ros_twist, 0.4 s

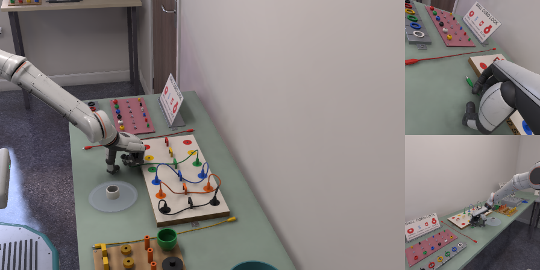R 591 -140 -1, -6 8 -100, 80 60 0, 11, tips 25 43 155, 25 89 156, 9 62 105, -14 57 94, -30 56 84. Base. Camera 448 -1514 1002, 26 81 -53, 96 -28 4

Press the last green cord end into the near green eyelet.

twist: {linear: {x: 0.000, y: 0.000, z: 0.016}, angular: {x: 0.00, y: 0.00, z: 0.00}}
gripper: {position: 0.011}
thumb: {thumb_x: 0.000, thumb_y: 0.000, thumb_z: 0.000}
index: {index_x: 0.000, index_y: 0.000, index_z: 0.000}
middle: {middle_x: 0.000, middle_y: 0.000, middle_z: 0.000}
ring: {ring_x: 0.000, ring_y: 0.000, ring_z: 0.000}
little: {little_x: 0.000, little_y: 0.000, little_z: 0.000}
cmd_vel: {linear: {x: 0.000, y: 0.000}, angular: {z: 0.000}}
